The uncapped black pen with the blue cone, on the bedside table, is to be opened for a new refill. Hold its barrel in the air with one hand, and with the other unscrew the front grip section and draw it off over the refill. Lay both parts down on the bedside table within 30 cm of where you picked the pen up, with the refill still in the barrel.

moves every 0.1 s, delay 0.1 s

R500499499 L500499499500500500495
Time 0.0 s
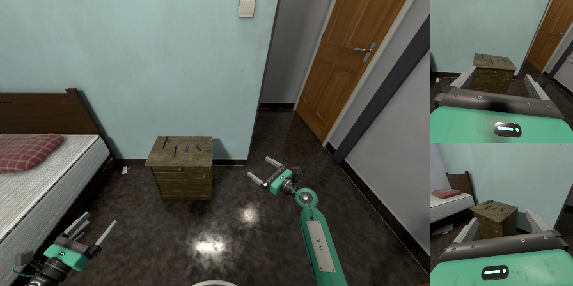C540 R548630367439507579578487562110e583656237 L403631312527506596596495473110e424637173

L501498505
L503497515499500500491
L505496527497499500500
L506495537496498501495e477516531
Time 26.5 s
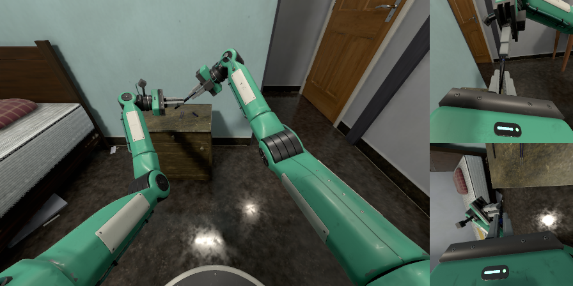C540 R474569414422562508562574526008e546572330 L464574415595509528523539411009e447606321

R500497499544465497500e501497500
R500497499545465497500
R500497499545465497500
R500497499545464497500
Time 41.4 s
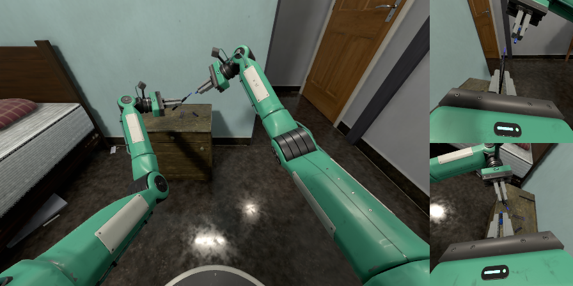C540 R482566418420558515483453587008e555574331 L457579424588511546540533414009e446608320

R488518511496513505500 L484510521493482500500
R489516511496513505500 L485509520493482500500
R490515511495513506500 L485509519493482500500
R490515510495513506500 L486510518493482500500
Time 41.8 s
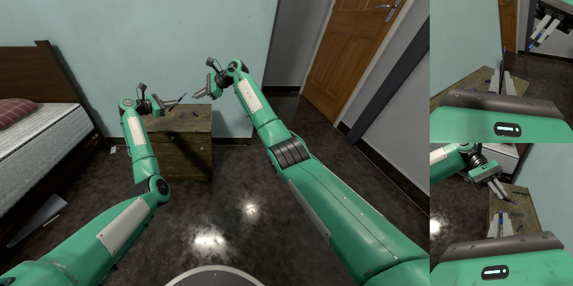C540 R476574424420553527504459591008e552581329 L450583433573516566562524425009e448611319

R492515510496513505500 L486510517492483500500
R492515509496513505500 L486509516492483500500
R492514508495513506500 L486509515491483500500
R492514508495513506500 L487510515490483500500
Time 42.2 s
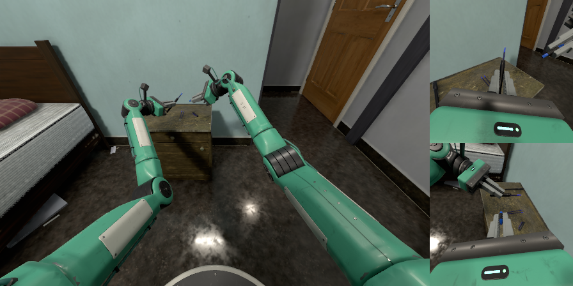C540 R473581428422549539524467591008e550588327 L444588440555525580579516440009e450611318

R493514508496513506500 L487510514490484501500
R494514508496513505500 L487510513490484501500
R494515508495513505500 L487511513489484500500
R494514508495513505500e488510494 L488512512489484500500
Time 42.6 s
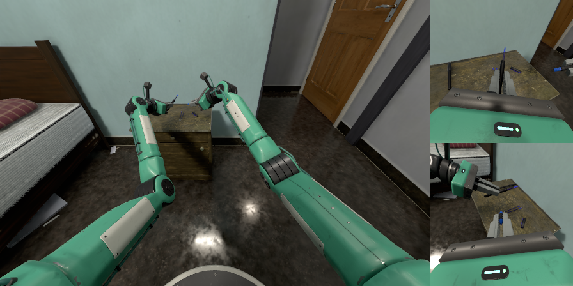C540 R470587431426546549541475587008e549592326 L439592446538536585590509456009e452609319

R494515507496513506500 L488512511488485500500
R494516507496513506500 L488512510488485500500
R496517507495513505500 L488512510488485500500
R495518506495513505500e494505496 L489514509487486501500
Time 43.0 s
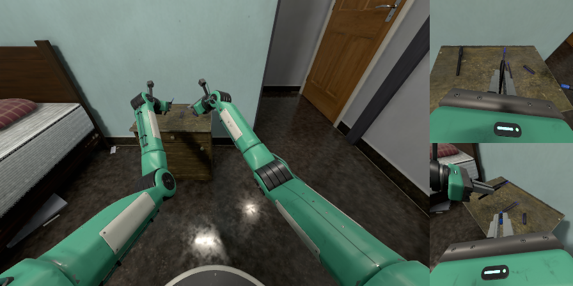C540 R468594435432544559559484579008e545597323 L434598451519550584597503476009e452604321

R496519506495513505500e497504497 L489515509487486500500
R497520506496513505500e499502500 L489517508487486500500
R497523505496512505500e498503499 L490519507488486500500
R497525505496511505500e497501499 L492519506489487500500
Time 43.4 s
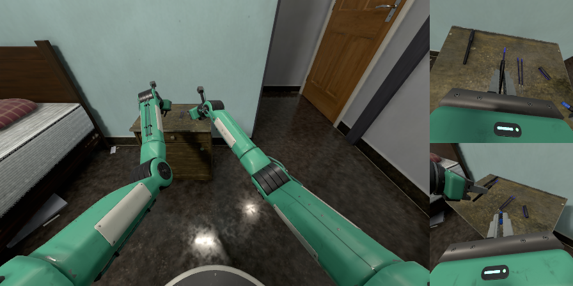C540 R466604438442544569575496566008e543599322 L428606455501567574600500499009e449594326

R497524503497507503500e498499500 L493521504492491500500
R499521502499503501500 L495520503495495500500e491486505
R500515500 L498517501e496492503
R500510499 L500511500
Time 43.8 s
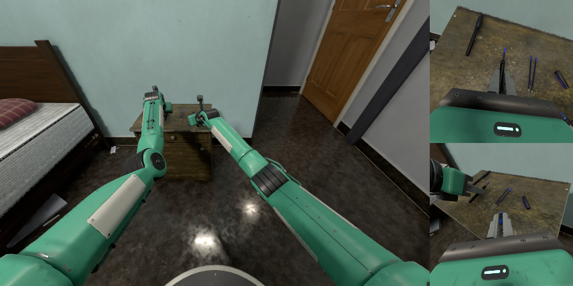C540 R465614440446544571579500561008e542600321 L426615457494573568600500509009e446589329

R500503499
L500501499
hold
hold
R501498499
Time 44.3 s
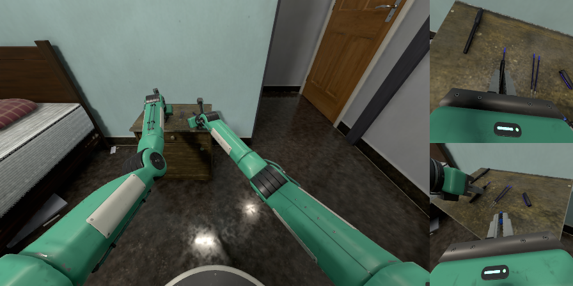C540 R465615440445544571579500561008e542600321 L426617457494573568600500509009e446589329

hold
R501498499 L501497498
R501498499
hold
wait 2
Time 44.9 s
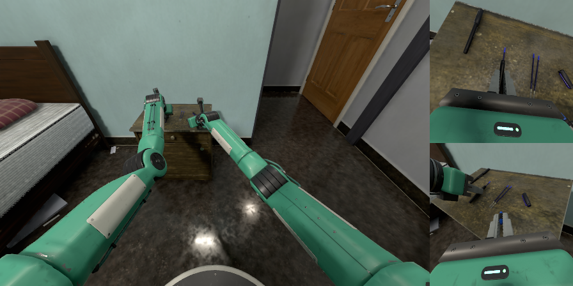C540 R465615440445544571579500561008e542600321 L426617457494573568600500509009e446589328

R501499499
R501502499
R500504499
R500505498
R500504498
R501504499
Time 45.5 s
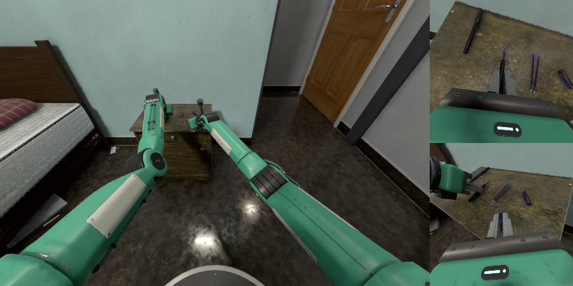C540 R465617440445544571579500561008e542601320 L426617457494573568600500509009e446589328

R500504499
R500505499
R500505499
R501505499
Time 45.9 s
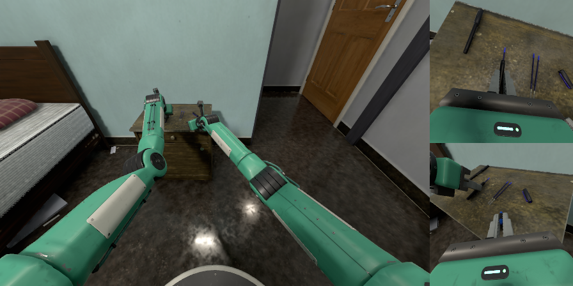C540 R465619440445544571579500561008e542602320 L426617457494573568600500509009e446589328

R501498499
hold
hold
hold
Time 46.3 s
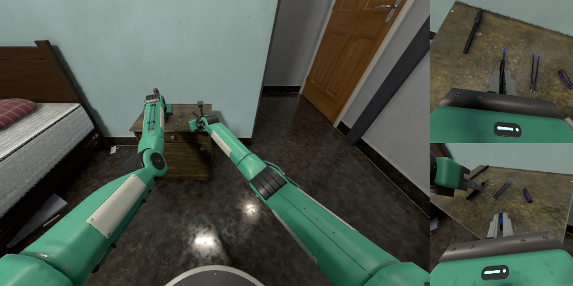C540 R465619440445544571579500561008e542602320 L426617457494573568600500509009e446589328

hold
hold
R500499499500500500509 L500498499500500500510
L500498499500500500509
hold
